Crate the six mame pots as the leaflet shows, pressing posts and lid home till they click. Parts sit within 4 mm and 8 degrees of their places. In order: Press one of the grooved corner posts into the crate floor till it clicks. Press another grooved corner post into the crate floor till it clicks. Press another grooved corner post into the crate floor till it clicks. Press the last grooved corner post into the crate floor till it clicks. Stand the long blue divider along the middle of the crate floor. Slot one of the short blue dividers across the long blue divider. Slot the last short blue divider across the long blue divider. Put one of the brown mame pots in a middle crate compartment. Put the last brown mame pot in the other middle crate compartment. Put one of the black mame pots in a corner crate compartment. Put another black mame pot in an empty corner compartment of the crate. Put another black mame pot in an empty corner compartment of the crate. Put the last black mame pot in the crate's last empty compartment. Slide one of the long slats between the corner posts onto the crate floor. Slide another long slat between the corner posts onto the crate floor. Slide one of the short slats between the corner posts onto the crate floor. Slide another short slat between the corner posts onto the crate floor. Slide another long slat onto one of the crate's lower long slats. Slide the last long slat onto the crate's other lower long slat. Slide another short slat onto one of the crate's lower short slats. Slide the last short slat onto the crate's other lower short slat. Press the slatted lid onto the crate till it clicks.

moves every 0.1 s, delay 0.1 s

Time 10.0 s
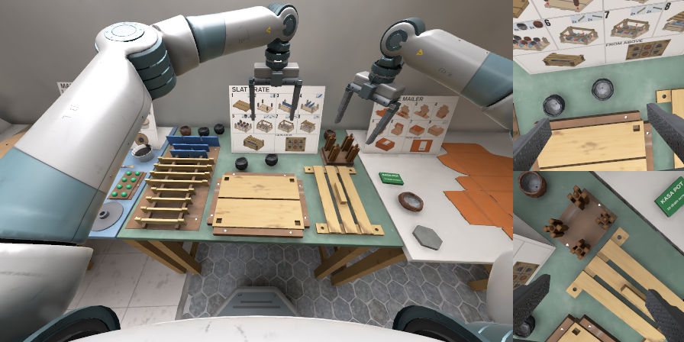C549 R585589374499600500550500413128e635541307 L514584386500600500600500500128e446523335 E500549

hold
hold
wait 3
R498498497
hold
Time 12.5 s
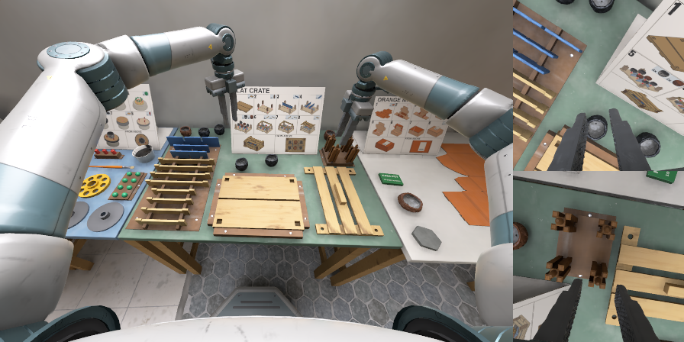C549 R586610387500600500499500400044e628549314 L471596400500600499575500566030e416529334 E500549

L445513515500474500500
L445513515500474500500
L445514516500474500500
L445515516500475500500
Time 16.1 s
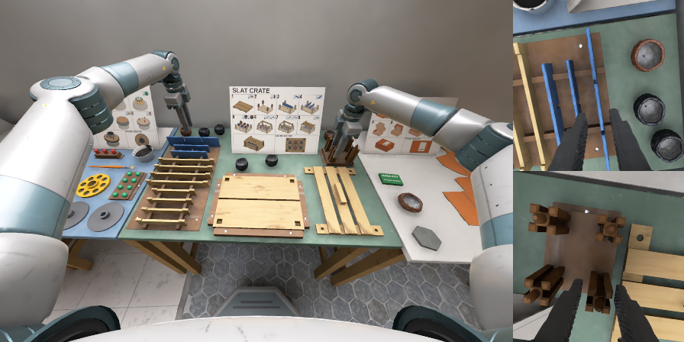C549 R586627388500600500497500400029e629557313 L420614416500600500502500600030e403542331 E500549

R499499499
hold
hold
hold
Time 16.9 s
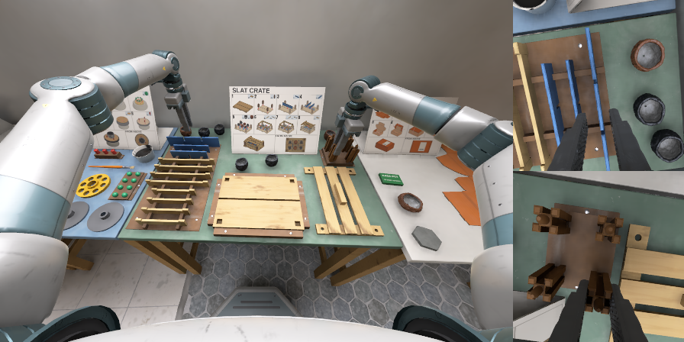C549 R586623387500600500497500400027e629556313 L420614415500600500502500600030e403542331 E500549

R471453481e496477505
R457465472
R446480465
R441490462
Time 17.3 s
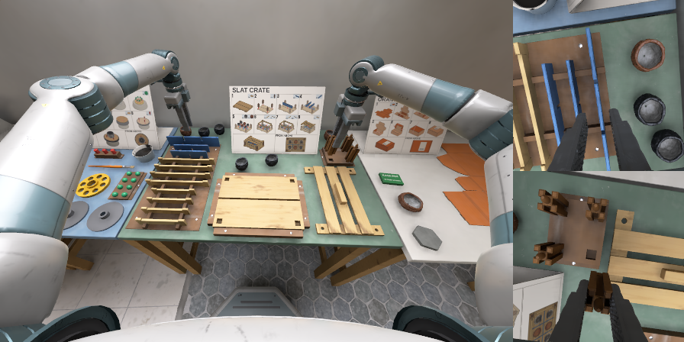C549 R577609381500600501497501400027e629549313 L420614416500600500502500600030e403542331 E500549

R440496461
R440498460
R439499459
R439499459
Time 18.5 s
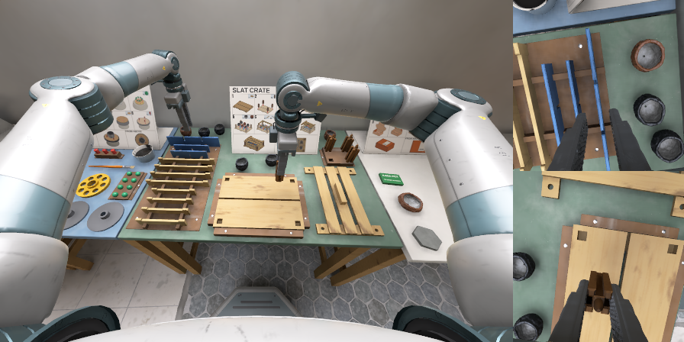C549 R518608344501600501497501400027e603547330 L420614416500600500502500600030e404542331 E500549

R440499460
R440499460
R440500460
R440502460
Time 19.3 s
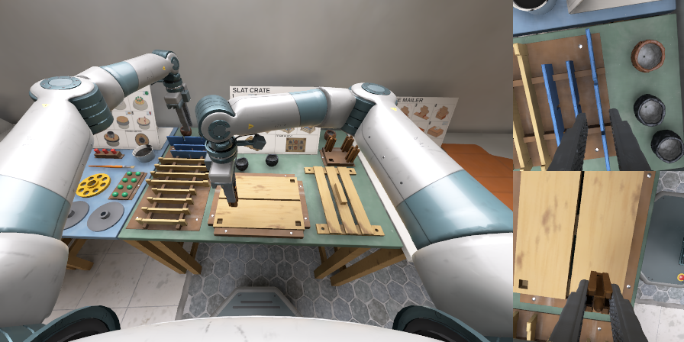C549 R479610319501600500497500400027e563548339 L420614416500600500502500600030e404542331 E500549

R468524477
R481523486
R492516494
hold
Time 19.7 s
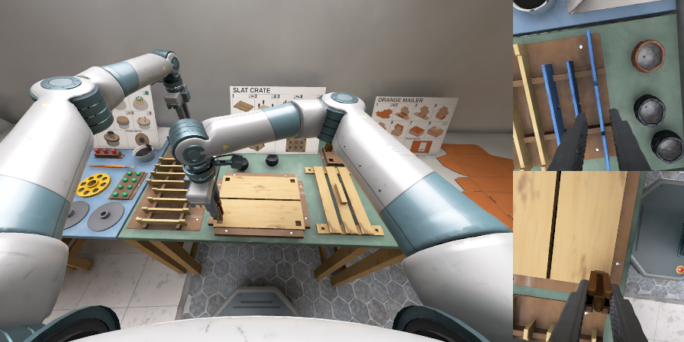C549 R469618312501600500497500400027e549553338 L421614416500600500502500600030e404542332 E500549

hold
hold
hold
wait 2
R502499499
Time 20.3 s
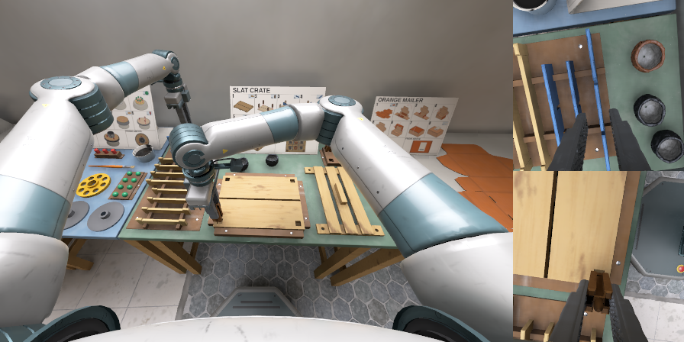C549 R468620312501600500497500400027e548554338 L421614416500600500502500600030e404542331 E500549

R503500499
hold
hold
hold
hold
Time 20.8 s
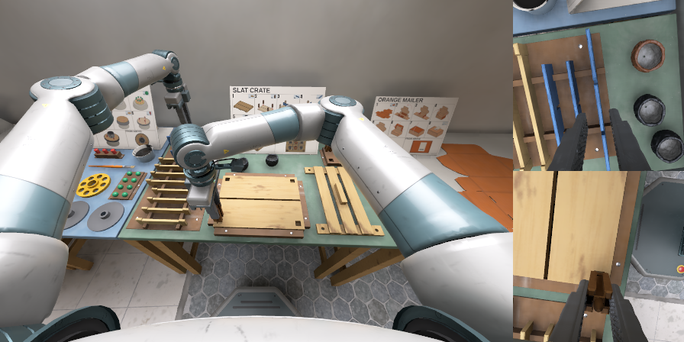C549 R469620312501600500497500400027e548555338 L421614416500600500502500600030e404542331 E500549

R501501499
R501503499499500501500
R501505499
R501506499
R501506499
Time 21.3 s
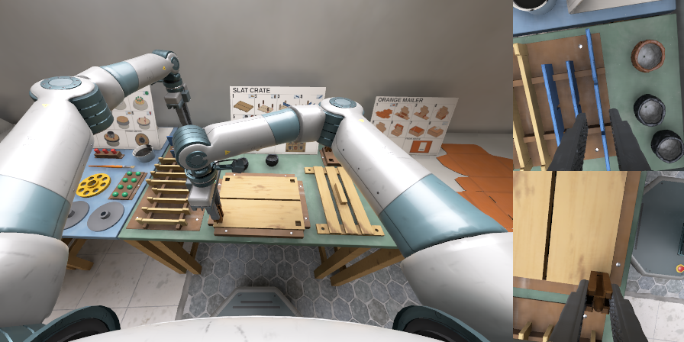C549 R469621312500600499497499400027e549556338 L421614416500600500502500600030e404542331 E500549

R501507499
R501507499
R501507499
R501507499
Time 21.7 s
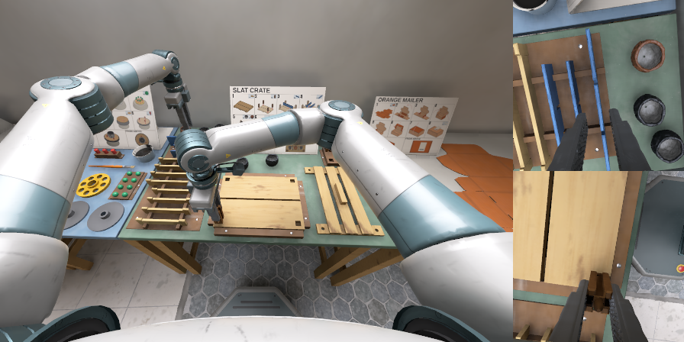C549 R469624312500600499497499400027e549557338 L421614416500600500502500600030e404542331 E500549

R501507499
R501507499
R501506499
R501508499
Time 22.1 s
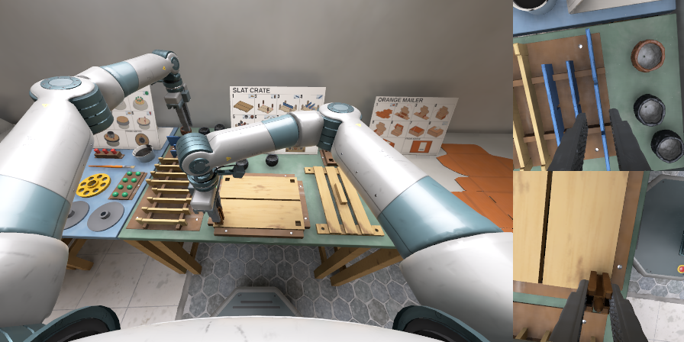C549 R468626312500600499497499400027e549559338 L421614416500600500502500600030e404542332 E500549

R501510499
R501499499
hold
hold
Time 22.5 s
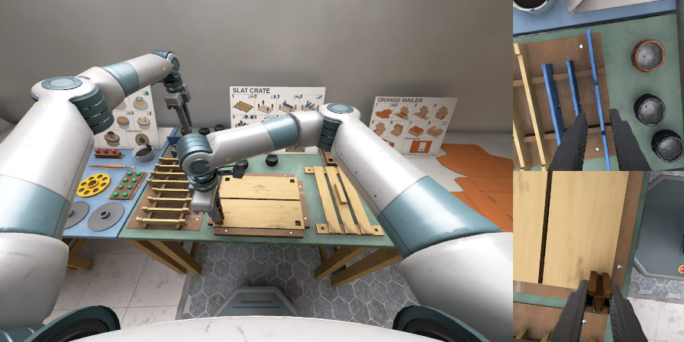C549 R468626312500600500497500400027e549559338 L420614416500600500502500600030e404542332 E500549

hold
hold
hold
hold
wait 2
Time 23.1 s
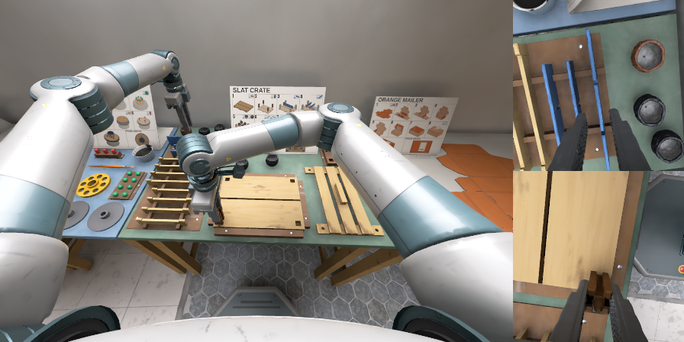C549 R469626312500600500497500400027e549559337 L421614416500600500502500600030e404542331 E500549

R501498499500500500517
hold
R501499499
hold
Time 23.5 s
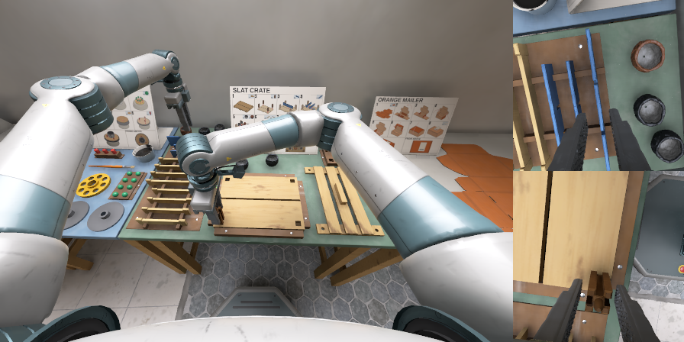C549 R469625312500600500497500400044e549559338 L421614416500600500502500600030e404542331 E500549

R501493499
R501481499
R502465500
R504449501
R511440506
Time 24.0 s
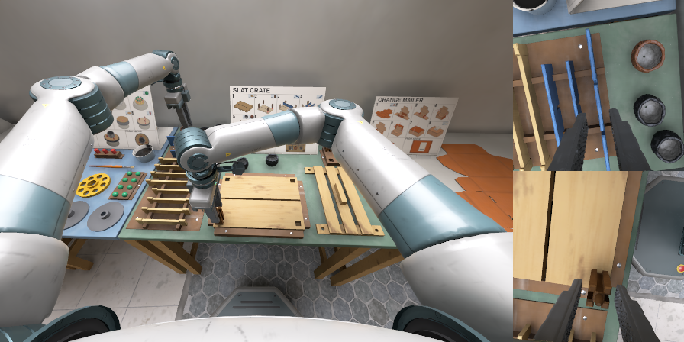C549 R469621312500600500497500400044e549556338 L421614416500600500502500600030e404542331 E500549

R521439514
R534450524
R546467534
R554482540
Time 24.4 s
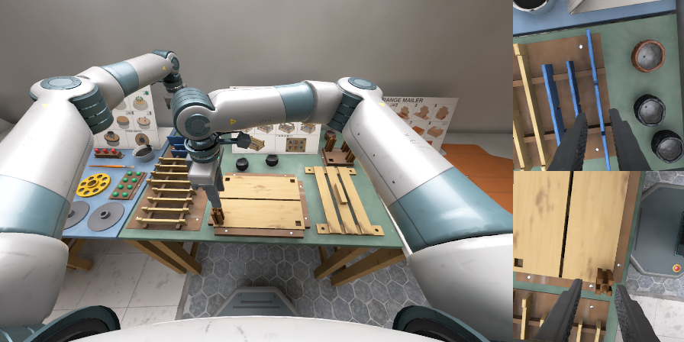C549 R474602316500600500497500400044e555544339 L421614416500600500502500600030e404542332 E500549

R558492543
R559497544
R559499544
R560499544
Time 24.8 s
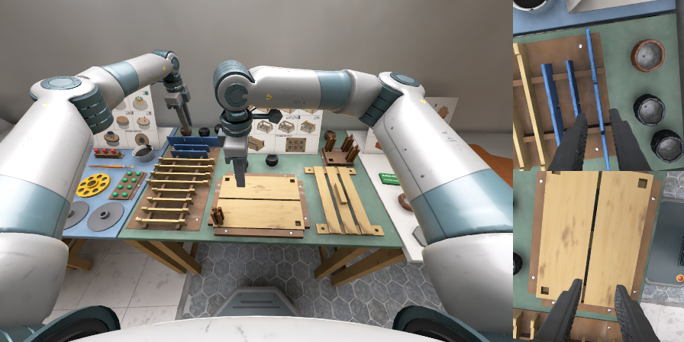C549 R491598330499600499497499400044e575543337 L421614416500600500502500600030e404542331 E500549

R560499544
R560499545
R560500545
R560500545
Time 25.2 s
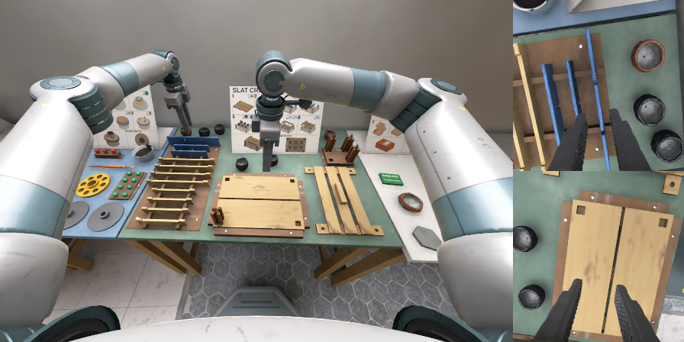C549 R510598345499600499497499400044e593544333 L420614416500600500502500600030e404542331 E500549

R560499545
R560499545
R559499544
R559499544
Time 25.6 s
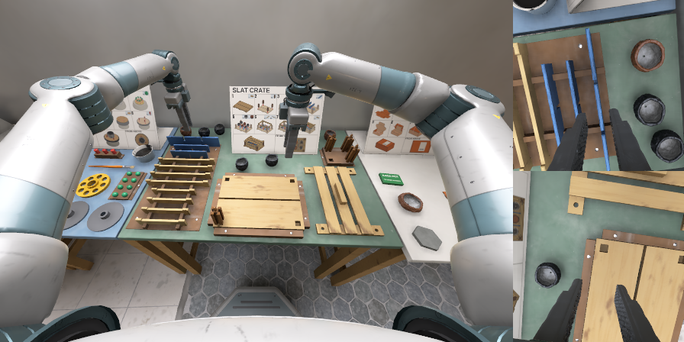C549 R529598360499600499497499400044e607545328 L420614416500600500502500600030e403542331 E500549

R559499544
R559499545
R559500545
R559500544
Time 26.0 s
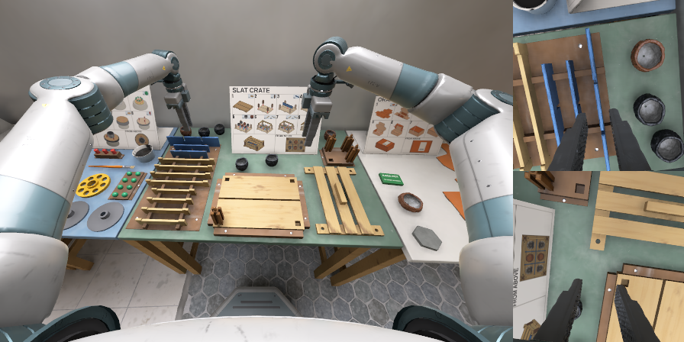C549 R548598375499600499497499400044e615546324 L420614416500600500502500600030e403542331 E500549

R559502544
R559504544
R558508544
R555515542
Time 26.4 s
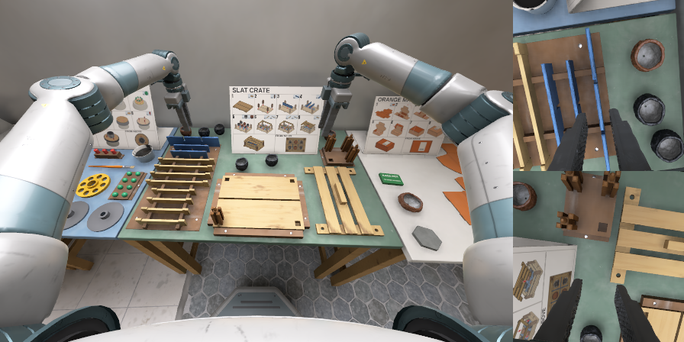C549 R567599390499600499497499400044e617546322 L420614416500600500502500600030e403542331 E500549

R550524538
R539529529
R525529519
R512523510
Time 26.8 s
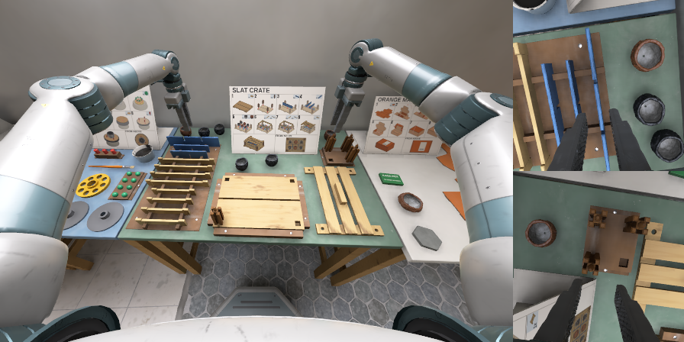C549 R584605402499600498497498400044e615547323 L420614415500600500502500600030e403542331 E500549

hold
hold
R499501499
hold
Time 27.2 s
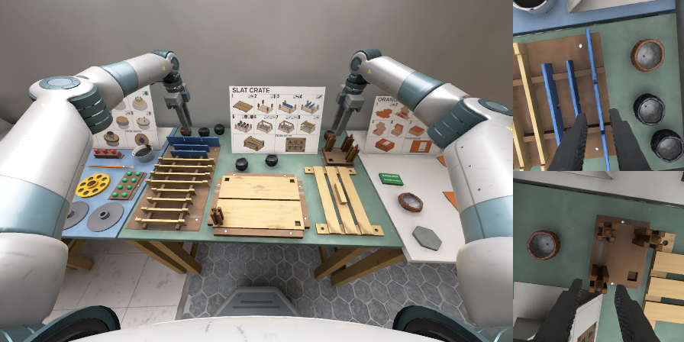C549 R588611405500600499497499400044e614550324 L420614415500600500502500600030e403542331 E500549

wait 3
R499498498
R498498498
hold
hold
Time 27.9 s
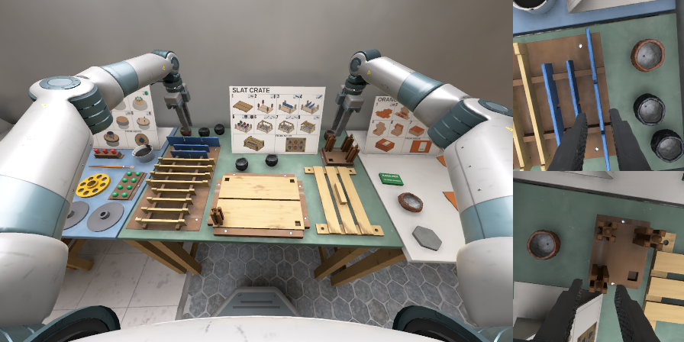C549 R587611405500600500497500400044e614550324 L420614415500600500502500600030e403542331 E500549

hold
hold
R499509498
R499519498
R500532498
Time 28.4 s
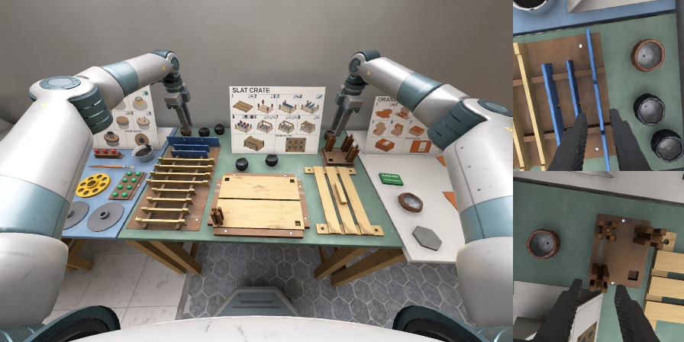C549 R587613405500600500497500400044e614550324 L420614415500600500502500600030e403542331 E500549

R500537499
R500535498
R499527498
R499517498
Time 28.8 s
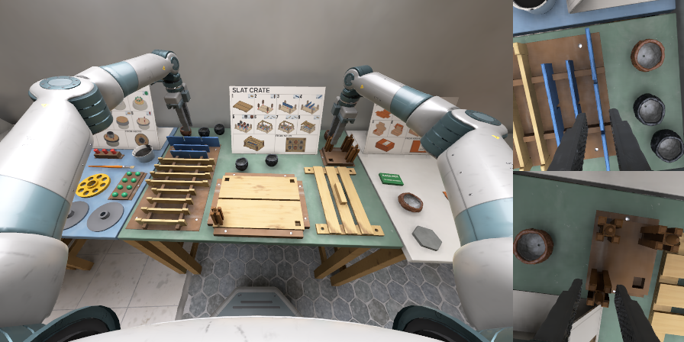C549 R587624405500600499497499400044e614556324 L420614415500600500502500600030e403542331 E500549

hold
hold
hold
R500499499500500500460
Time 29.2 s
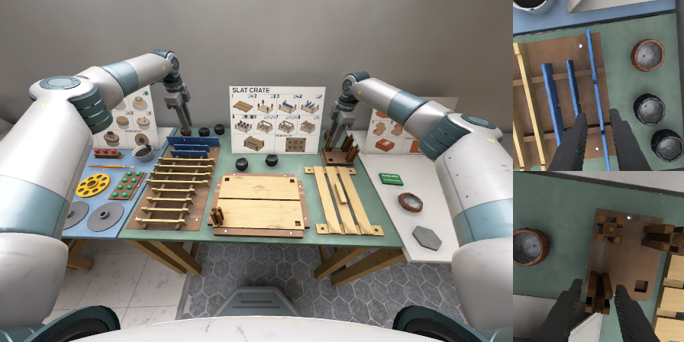C549 R587627405500600500497500400044e614558323 L420614415500600500502500600030e403542331 E500549

R500499499500500500460
R500499499500500500473
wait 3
R500487498
R498475498
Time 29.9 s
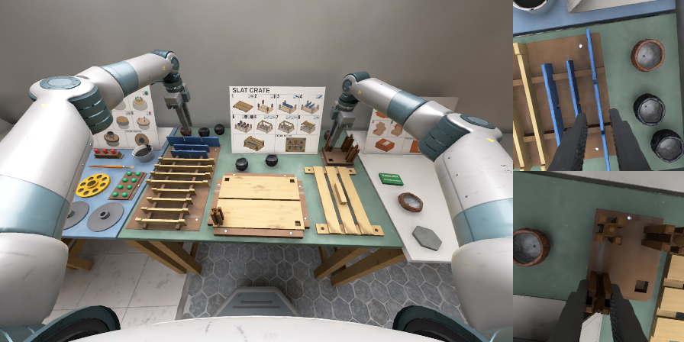C549 R587628405500600499497499400027e613558324 L420614415500600500502500600030e403542331 E500549

R492459496
R483450492
R469451486
R455459480
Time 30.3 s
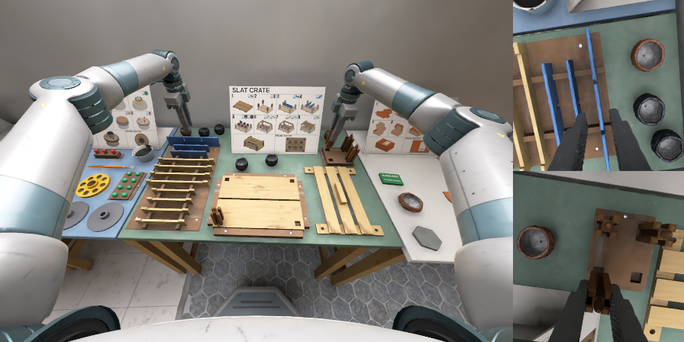C549 R585617404500600500497500400027e614553323 L420614415500600500502500600030e403542331 E500549

R444471476
R438480474e486491509
R436488473
R434493472
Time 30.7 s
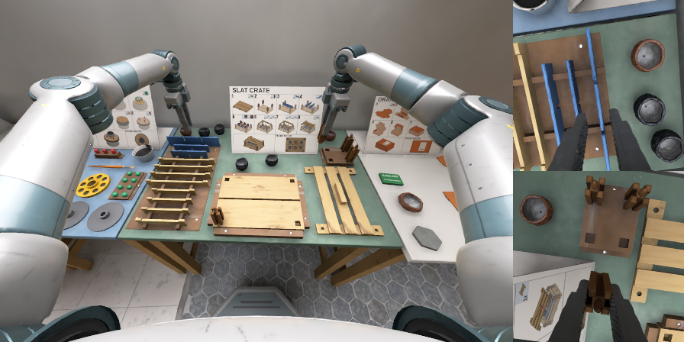C549 R569606398500600500497500400027e613549325 L420614415500600500502500600030e403542331 E500549

R434497472
R434498472
R434499472
R434499472
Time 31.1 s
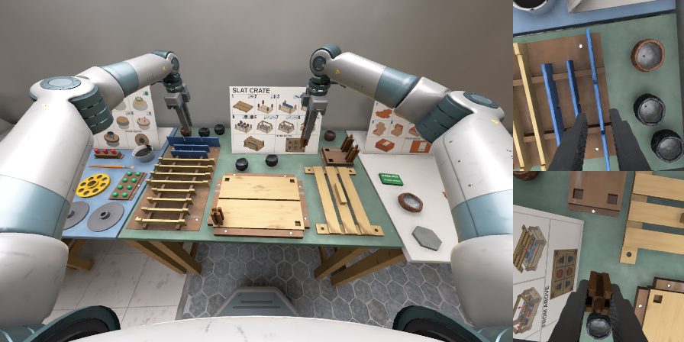C549 R548605389500600500497500400027e606548328 L420614415500600500502500600030e403542331 E500549

R434499472
R435499472
R435500472
R435501472
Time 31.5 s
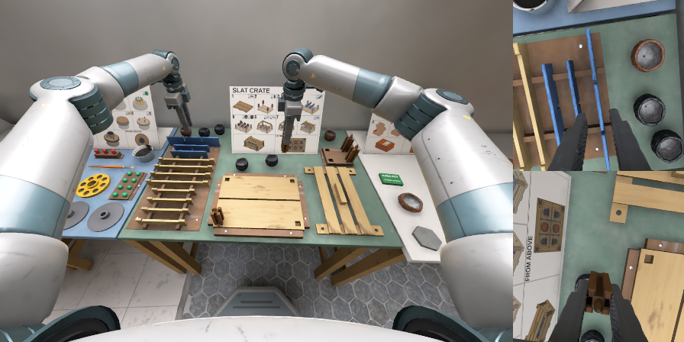C549 R526605381500600500497500400027e596549332 L420614415500600500502500600030e403542331 E500549

R435502472
R435503472
R435505472
R435507473
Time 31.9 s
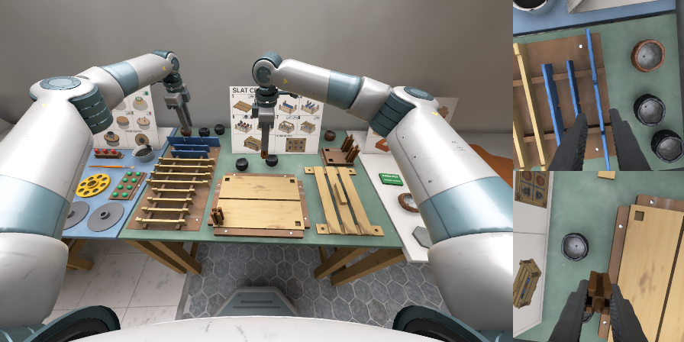C549 R505606372500600500497500400027e581549336 L420614415500600500502500600030e404542331 E500549

R435510473
R437513473
R442519475
R451524479
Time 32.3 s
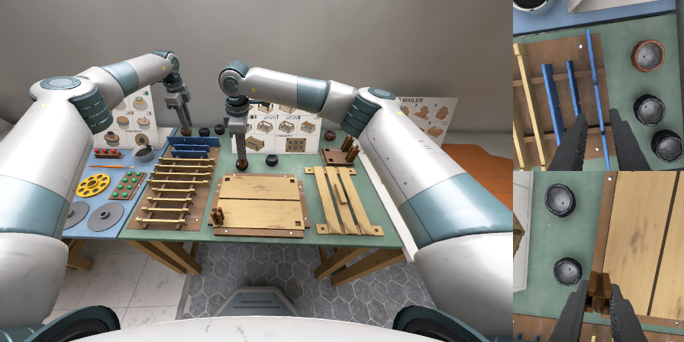C549 R484609363500600499497499400027e564551338 L420614415500600500502500600030e404542331 E500549

R466526485
R481524490
R492516495
hold
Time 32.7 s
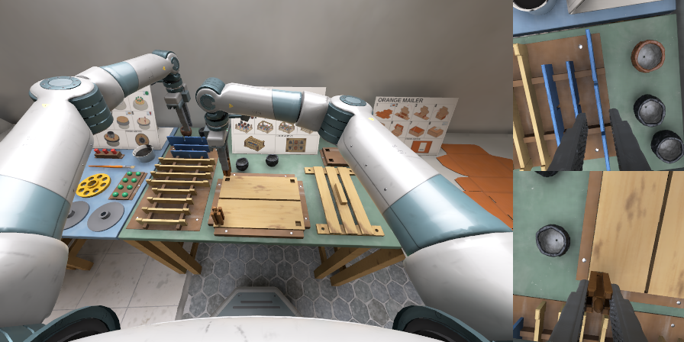C549 R471617358500600499497499400027e553555338 L421615416500600500502500600030e404542331 E500549

hold
R500500498501500500500
hold
hold
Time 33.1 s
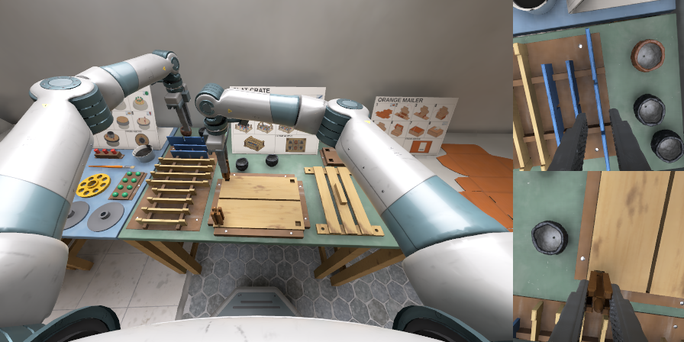C549 R470620358500600500497500400027e552557338 L421614415500600500502500600030e404542331 E500549

hold
R501500499
R501502499
R501505499
R501506499
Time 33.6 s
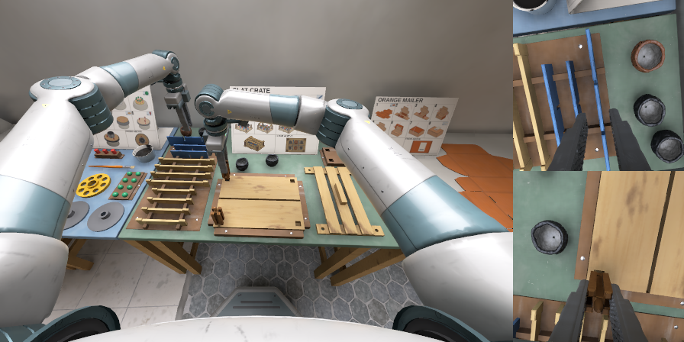C549 R470620357500600500497500400027e552557338 L421614416500600500502500600030e404542331 E500549

R501507499
R501506499
R502506499
R501506499
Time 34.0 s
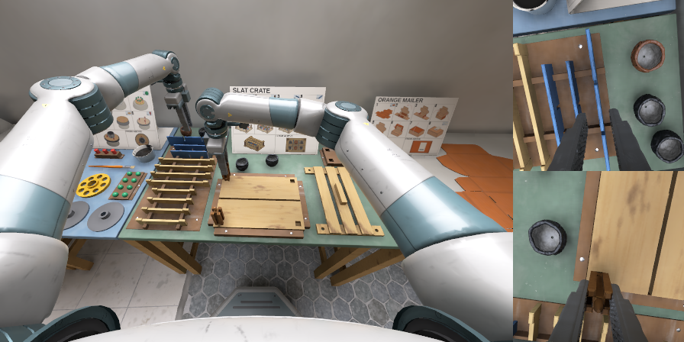C549 R470623357500600500497500400027e552558338 L421614416500600500502500600030e404542331 E500549

R501507499
R501507499
R501507499
R501506499
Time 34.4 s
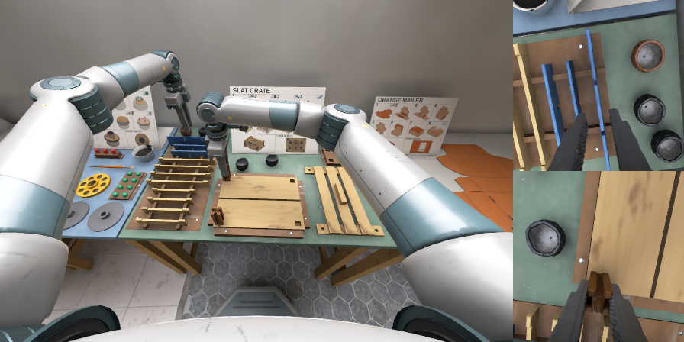C549 R470625357500600500497500400027e552560338 L421614416500600500502500600030e404542331 E500549

R501506499
R501508499
R501510499
R501499500
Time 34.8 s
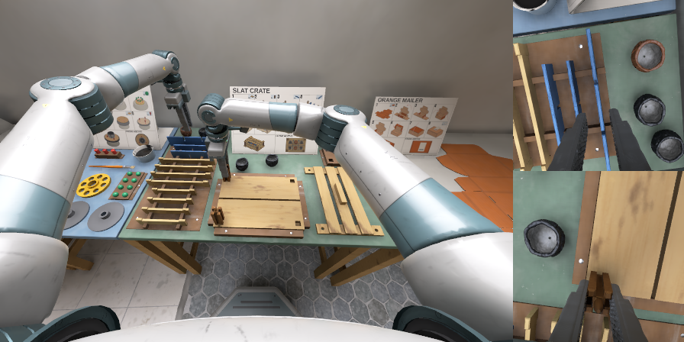C549 R470626358500600500497500400027e552560338 L420614416500600500502500600030e404542332 E500549

R501499499
hold
hold
hold
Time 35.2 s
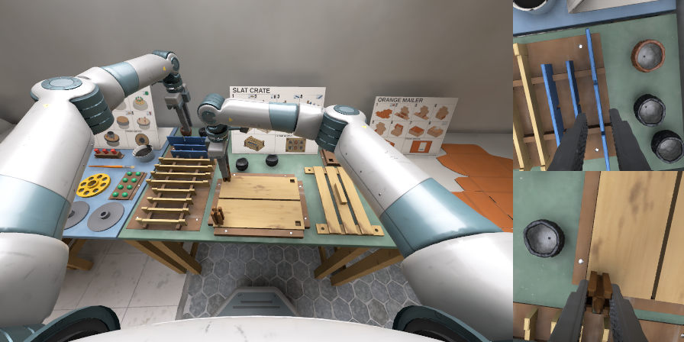C549 R470626358500600500497500400027e552560338 L421615416500600500502500600030e404542331 E500549

hold
R501497499
hold
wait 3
R501497499500500500517
